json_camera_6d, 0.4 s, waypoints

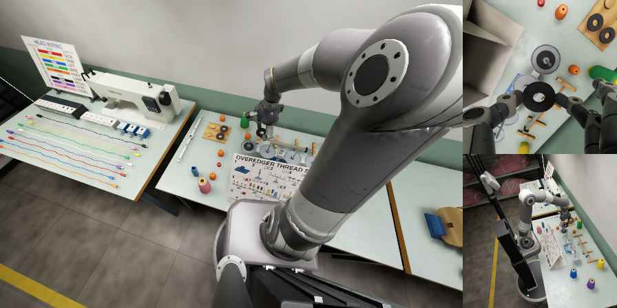R 151 -113 754, -1 48 88, -25 -85 46, 50, tips 0 -39 176, 30 95 176, 0 34 178, -30 95 176. Base. Camera 1567, 0 -51 -86
{"arm": {"position": [0.151, -0.113, 0.754], "rotation": [-0.967, 0.220, -0.126, -0.253, -0.850, 0.463], "gripper": 0.050, "thumb": [0.000, -0.039, 0.176], "index": [0.030, 0.095, 0.176], "middle": [0.000, 0.034, 0.178], "ring": [-0.030, 0.095, 0.176]}, "base": [0.000, 0.000, 0.000]}

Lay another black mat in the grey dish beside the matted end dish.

{"arm": {"position": [0.202, -0.079, 0.766], "rotation": [-0.976, 0.189, -0.112, -0.220, -0.851, 0.478], "gripper": 0.035, "thumb": [0.000, -0.031, 0.174], "index": [0.030, 0.094, 0.177], "middle": [0.000, 0.023, 0.175], "ring": [-0.030, 0.096, 0.176]}, "base": [0.000, 0.000, 0.000]}
